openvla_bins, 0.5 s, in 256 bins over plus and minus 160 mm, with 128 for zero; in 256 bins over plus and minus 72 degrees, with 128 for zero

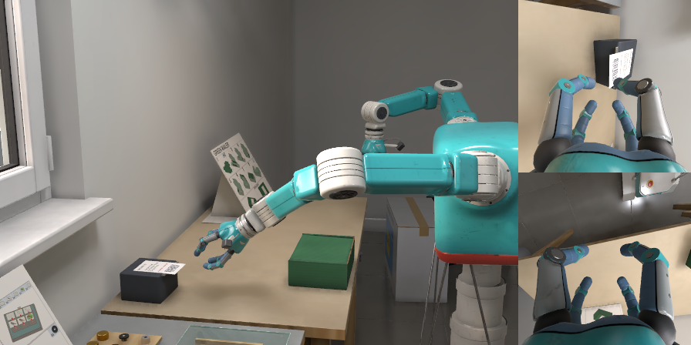R 380 11 2139, 1 98 21, -94 8 -34, 62, tips 0 -38 123, 37 0 123, 0 38 123, -38 0 123. L -135 211 1618, -76 57 31, -60 -43 -68, 38, tips 0 26 123, 26 0 123, 0 -26 123, -26 0 123. Base. Camera 1410, -1 -98 -21

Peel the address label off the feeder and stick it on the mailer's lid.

128 128 128 128 128 128 125 128 128 128 128 128 128 128 128 128 128 128 128 96 148 140 133 123 149 77 128 128 128 128 128 128 128 128 128 128 128 128 128 128 128
